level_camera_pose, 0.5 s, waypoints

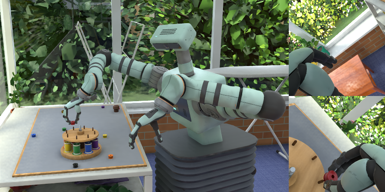R -318 500 1460, -1 100 0, -99 -1 -15, 13, tips 13 26 104, 20 52 106, 6 51 105. L 6 422 1028, 0 100 0, 92 0 40, 81, tips 13 10 103, 18 -89 104, 3 -90 105. Base. Camera 634, 0 25 97, 100 0 0
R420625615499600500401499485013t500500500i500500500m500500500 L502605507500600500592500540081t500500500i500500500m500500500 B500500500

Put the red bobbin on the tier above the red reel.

R421626615500600500401500485000t501512497i499493498m500494498 L501605507500600500592500540081
